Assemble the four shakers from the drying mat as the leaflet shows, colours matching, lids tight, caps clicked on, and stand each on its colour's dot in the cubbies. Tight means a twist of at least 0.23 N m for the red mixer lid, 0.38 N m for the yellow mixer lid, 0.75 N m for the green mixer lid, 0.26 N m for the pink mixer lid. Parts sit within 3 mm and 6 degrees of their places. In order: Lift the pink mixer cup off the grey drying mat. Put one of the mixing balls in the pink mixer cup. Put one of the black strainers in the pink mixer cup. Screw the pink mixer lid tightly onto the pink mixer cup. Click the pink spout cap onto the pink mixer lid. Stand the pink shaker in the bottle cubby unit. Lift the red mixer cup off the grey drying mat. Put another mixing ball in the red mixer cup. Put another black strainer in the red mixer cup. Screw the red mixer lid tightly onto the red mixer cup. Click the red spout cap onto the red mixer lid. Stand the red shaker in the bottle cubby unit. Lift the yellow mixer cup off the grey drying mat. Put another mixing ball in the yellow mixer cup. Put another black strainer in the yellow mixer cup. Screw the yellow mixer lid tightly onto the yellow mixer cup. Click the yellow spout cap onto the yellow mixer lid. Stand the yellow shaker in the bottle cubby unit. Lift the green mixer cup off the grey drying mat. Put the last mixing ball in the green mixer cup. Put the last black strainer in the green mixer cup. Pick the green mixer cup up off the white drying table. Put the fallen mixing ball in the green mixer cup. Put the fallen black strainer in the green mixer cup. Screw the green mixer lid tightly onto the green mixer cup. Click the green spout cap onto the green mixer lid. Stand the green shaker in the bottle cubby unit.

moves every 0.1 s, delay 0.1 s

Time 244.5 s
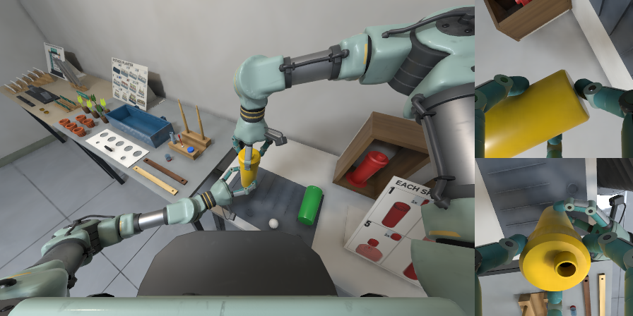C548 R505592339502600500403502476065t500461646i535521646m465522646e569515320 L506624339585501553500600498056t500533646i533481646m466481646e391613283 E500548

R501500499502574500500 L501499498501489501500
R501500499502573501500 L501499497500490500500i467508487
R501500499502574500500e487481492 L502499497500490500500
R501500499502574500500e492491496 L502498497500489500500
R501500499501574500500e496499500 L502498497500489501500
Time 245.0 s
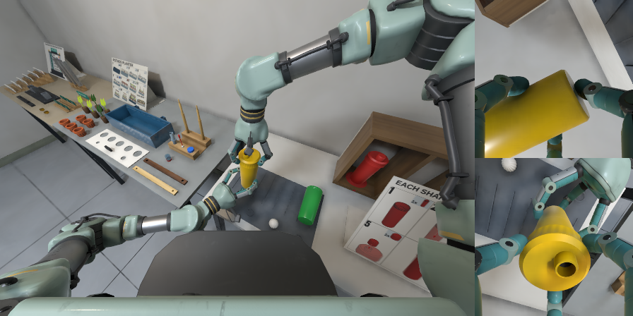C548 R505592340502600500427501568065t500461646i535521646m465521646e564504315 L506624339577501564501600498056t500532646i533481646m466481646e393613284 E500548

R501500499501574500500e498501501 L502498498500489501500
R501500499502571501500e499501501 L501499498500490501500
R501500499502561500500e499502501 L501498498501491500500
R500499499502548500500e500503502 L501498498501493500500
R500499499501530500500 L501499498501495500500
